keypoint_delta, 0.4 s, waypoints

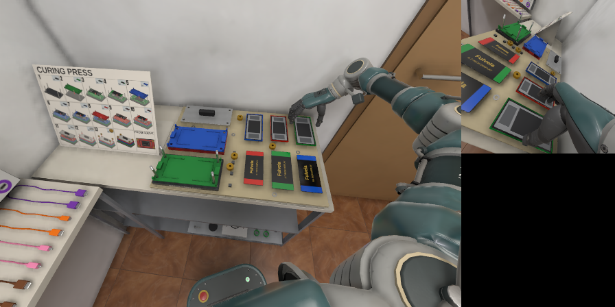R 289 494 518, -3 100 -6, -98 -1 18, 86, tips 15 -4 125, 21 97 125, 4 97 125, -12 98 121, -27 97 106. Base. Head -17 53. Camera 575, 0 80 59, 100 0 0

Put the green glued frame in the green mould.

R511518505499499510505501494t500501500i500499500m500500500l500501499 B500499500 E500500
